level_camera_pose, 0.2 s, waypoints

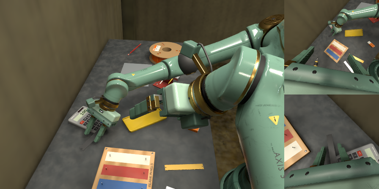R -186 630 551, -47 80 -37, -80 -20 57, 38. L 35 324 340, -52 73 45, 85 39 36, 110. Camera 1507, 0 62 78, 100 0 0
R454658388453580463420480557038 L509581335448573545585539536110

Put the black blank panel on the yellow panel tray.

R454659388453580462421480558038
